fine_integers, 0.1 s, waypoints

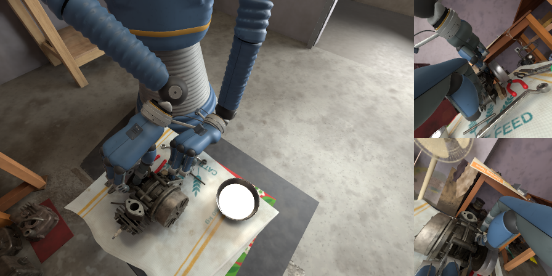R 778 -98 134, 21 -28 -94, 63 -70 35, 3, tips 26 53 198, 29 96 200, 11 68 114, -18 65 104. L 728 28 53, 58 -42 -70, -48 52 -70, 0, tips 37 -70 129, 31 -81 199, 10 -70 119, -18 -65 106. Camera 1040 111 722, -57 6 -82, 9 100 1
77845,-9769,13370,26133,10007,1424,341,2627,5298,19804,2908,9624,19973,1118,6834,11389,-1838,6495,10380,72822,2816,5308,-10033,23737,-9214,0,3666,-7012,12874,3100,-8091,19946,1039,-6979,11946,-1847,-6474,10642

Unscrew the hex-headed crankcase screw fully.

78022,-9811,13396,28041,10843,65,338,2605,5315,19801,2893,9611,19966,1042,7010,11875,-1838,6438,10576,72431,2903,3907,-10002,24013,-8927,0,3724,-7100,12806,3297,-7304,19650,1037,-6982,11945,-1849,-6473,10617
